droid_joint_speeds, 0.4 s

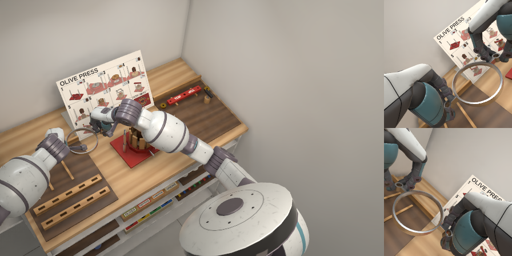R joints 53 23 -37 102 29 -85 26, 747 -51 176, 6 2 -100, 96 28 6, 11, tips 22 40 153, 33 72 154, 9 72 154. L joints 100 46 -103 105 52 -53 60, 741 135 176, 5 -1 -100, -97 24 -5, 10, tips 22 -41 153, 34 -73 155, 9 -71 154. Torso joints 558. Base. Camera -51 316 1430, 39 -45 -80, -60 -79 15

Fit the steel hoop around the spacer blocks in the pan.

[0.01, 0.29, 0.24, 0.17, 0.33, -0.10, -0.16, 1.00, 0.000, 0.000, 0.000, 0.000, 0.000, 0.000, 0.000, 0.000, 0.000, 0.11, -0.29, 0.09, 0.08, 0.03, -0.32, 0.28, 1.00, 0.000, 0.000, 0.000, 0.000, 0.000, 0.000, 0.000, 0.000, 0.000, 0.001, 0.000, 0.000, 0.000]
